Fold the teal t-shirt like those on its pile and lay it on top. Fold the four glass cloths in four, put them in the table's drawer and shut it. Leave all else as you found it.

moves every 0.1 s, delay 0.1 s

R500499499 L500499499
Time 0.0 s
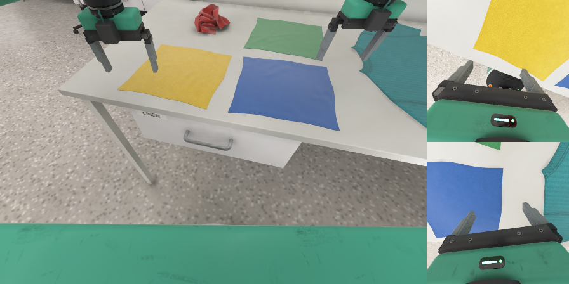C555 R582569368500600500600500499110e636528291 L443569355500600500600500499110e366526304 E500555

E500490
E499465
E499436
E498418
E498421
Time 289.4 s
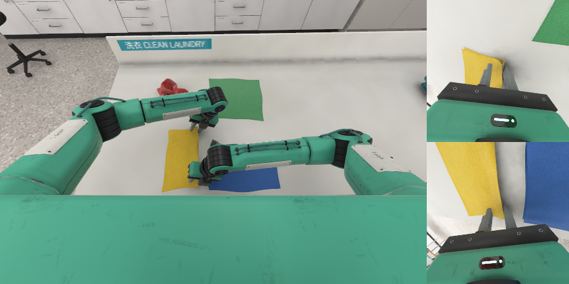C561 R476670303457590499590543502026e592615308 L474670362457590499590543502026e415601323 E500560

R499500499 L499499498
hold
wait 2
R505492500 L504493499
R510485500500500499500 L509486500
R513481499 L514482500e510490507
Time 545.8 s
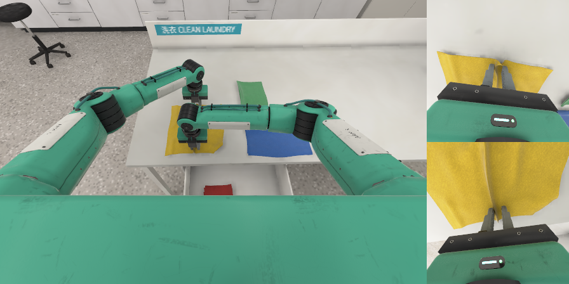C560 R474674340500600500600500500018e565602324 L476673398500600500600500501018e419597327 E500560

hold
hold
hold
hold
hold
hold
L500503498
hold
hold
L500502498
hold
hold
hold
hold
hold
hold
hold
hold
L500503498
hold
R501502499
L500502498
hold
hold
hold
hold
hold
hold
hold
hold
L500503498
hold
hold
L500502498
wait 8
L500503498
hold
L500502498
hold
hold
hold
hold
R501503499500500500496 L500503498500500500496
R501502499
R501502499500500500497 L499502498
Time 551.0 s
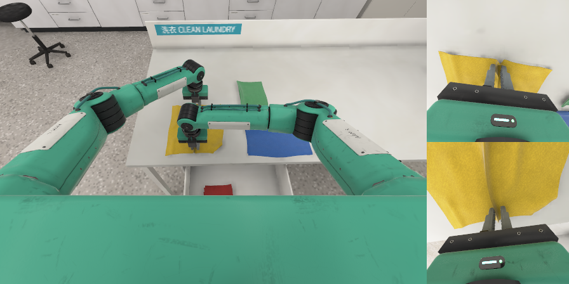C560 R474674340500600500600500500011e565603324 L476673398500600501600500501010e419597326 E500560

hold
L500502499499500500497
hold
L500503498
hold
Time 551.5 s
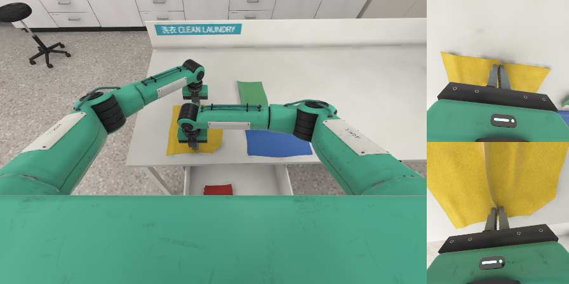C560 R474674340500600499600500500006e566603324 L476673398500600500600500501005e419597327 E500560

L500502498
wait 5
L500503499
hold
L500502498
hold
L500502498500500500495
hold
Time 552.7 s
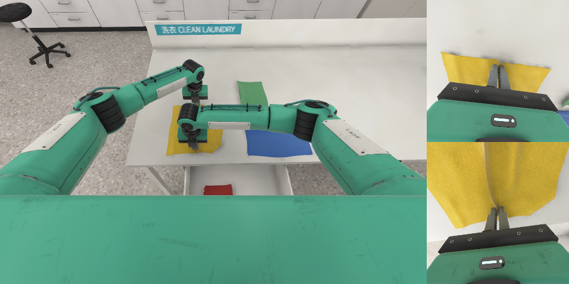C560 R474674340500600499600500500006e566603324 L476673398500600500600500501004e419597326 E500560

hold
hold
L500503499
hold
L500502498
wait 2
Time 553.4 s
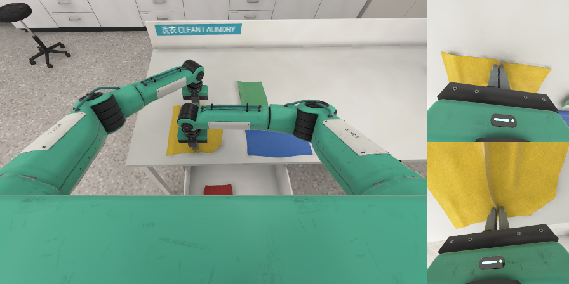C560 R474674340500600499600500500006e566603324 L475673398500600500600500501002e419597326 E500560

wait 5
L500503499
hold
hold
L500502498
hold
hold
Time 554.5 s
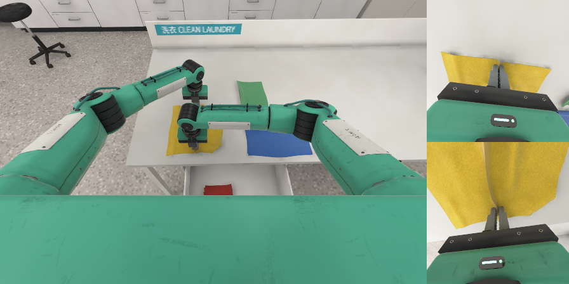C560 R474674340500600499600500500006e566603324 L475673398500600500600500501002e419597326 E500560

hold
hold
hold
hold
hold
L500503498
hold
hold
L500502498
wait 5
L500503499
hold
L500502498
hold
hold
hold
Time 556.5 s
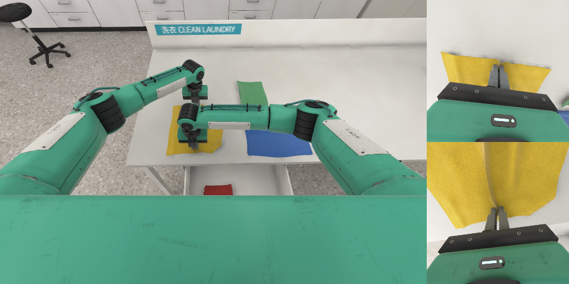C560 R474674340500600499600500500006e566603324 L475673398500600500600500501002e418597326 E500560

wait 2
R502496499 L502496499
R504488499501500499500 L504488499
R505478499501499499495 L506478499
R505472499 L505472498
R505470499 L505470498
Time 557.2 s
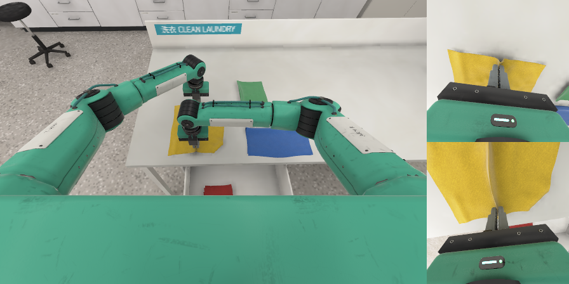C561 R476667340501600500600499501002e567600325 L477667397500600500600500501002e418595326 E500560

R505470498 L504470499
R504470499e505485506 L504470500
R504471500e505483507 L504471500499500500500
R504471499 L504470500
R504471498 L504470499e502485506
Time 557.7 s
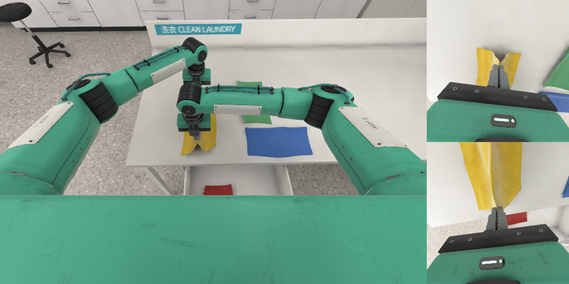C561 R478651340500600500600500501002e571592328 L479650398500600499600500501002e416589329 E500560

R503470499 L503470499
R502471498500499500500 L502471499
R501477499 L501477499500499500500
R501485499 L501484499
R501492499 L500492499
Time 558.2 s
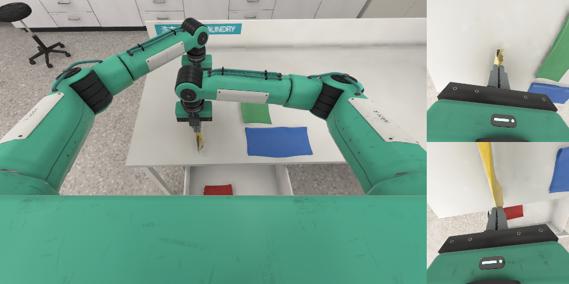C561 R480637340500600500600500502002e573586331 L480637398500600500600500501002e415582331 E500560

hold
hold
hold
hold
hold
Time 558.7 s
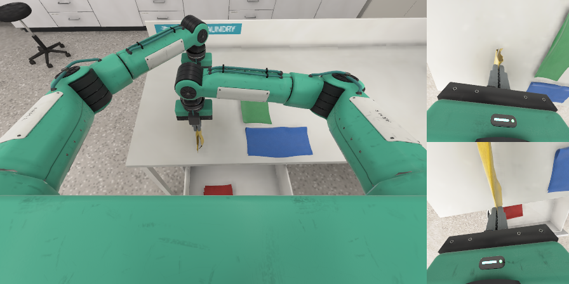C561 R480636340501600500600499502002e573585331 L480635398500600499600500502002e415581331 E500560

hold
hold
hold
hold
hold
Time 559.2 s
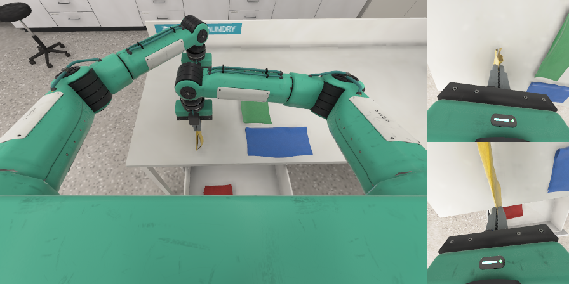C561 R480636339501600500600499502002e573585331 L480635398500600499600500502002e415581331 E500560

hold
hold
hold
hold
hold
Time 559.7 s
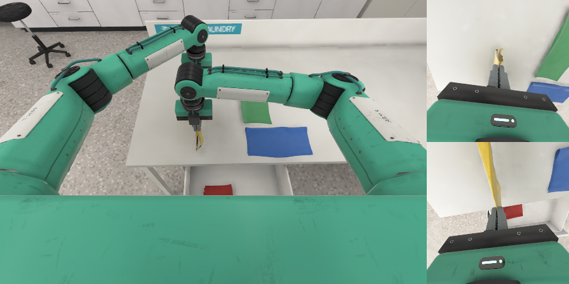C561 R480636339501600500600499502002e573585331 L480635398500600499600500502002e415581331 E500560

hold
hold
R499500499500500503500 L500499499500500503500
R499501499500500506500 L500500499500500506500
R500502498500500509500 L500501499500500508500
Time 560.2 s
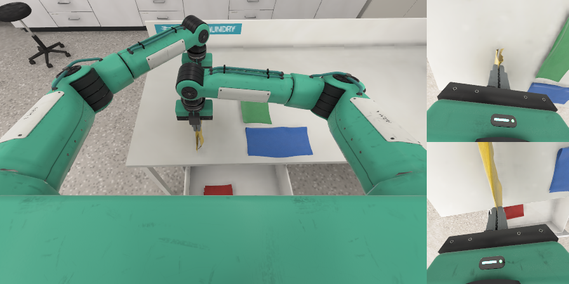C561 R479636339498600500600502502002e574585330 L480635398497600499600503502002e416581331 E500560

R499502498500500511500 L499502499500500510500
R498502499500500511500 L498502499501500512500
R498502499500500511500 L498501499501500512500
R499502499500500512500 L498501499500500512500
R498501499500500512500 L499501499500500511500
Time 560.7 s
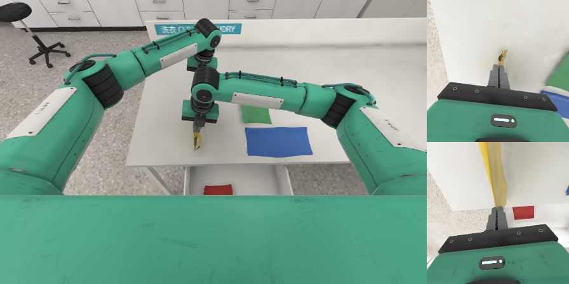C561 R478637339478597500597522502002e582591326 L479637398477597500597523502002e423579333 E500560

R498502499500500511500 L499501499500500511500
R498502498500500511500 L497501499500500511500
R499501498500500509500 L498500498500500509500
R499501499500500506500 L499500498500500506500
R498499499500500503500 L499499499501500503500
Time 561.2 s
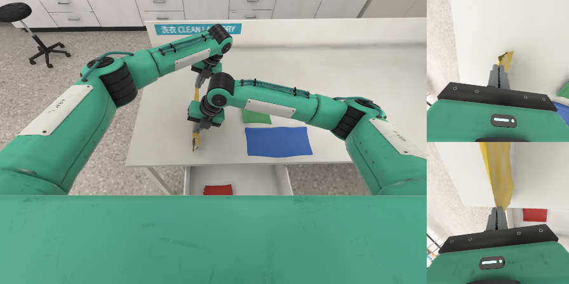C561 R478638339460592500592540502002e590598321 L478638398460592499592540502002e433577334 E500560

hold
hold
hold
hold
hold
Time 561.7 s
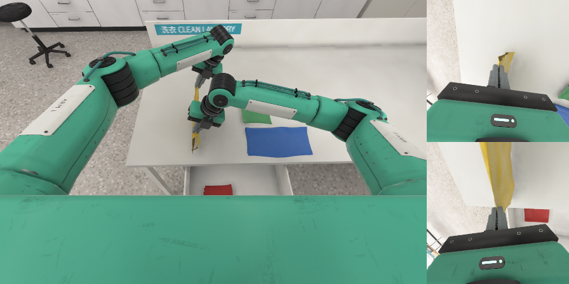C561 R477638339458591500591542502002e591598320 L478638398458591500591542502002e434577334 E500560

hold
L499500498
hold
L499499499
hold
hold
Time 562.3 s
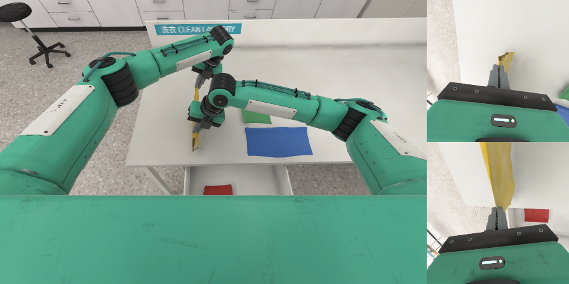C561 R477638339458591499591542502002e591598320 L478638398458591500591542502002e434577334 E500560

hold
hold
hold
hold
hold
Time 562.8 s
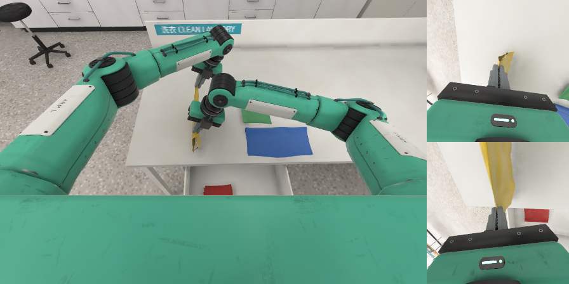C561 R477638339458591500591542502002e591598320 L478638398458591500591542502002e434577334 E500560

hold
R518516499e517503491 L517515499e527504498
R536532499e533508480 L535532499
R544538499e537511475 L544537499
R540534499e531508477 L541533499
R530525499 L530525499
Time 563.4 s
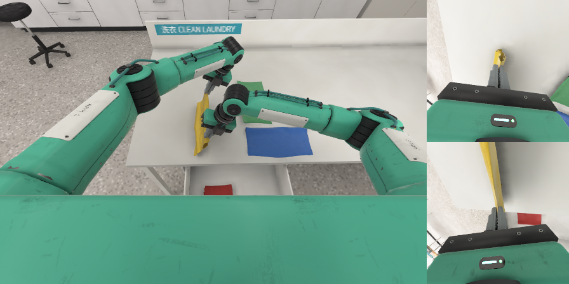C561 R490650339458591499591542502002e603601313 L490649398458591499591542502002e451581331 E500560

R521517499500500500500 L519516498501501500500
R517515498 L508507498
R518515499
R519515499 L498498497
R518514499
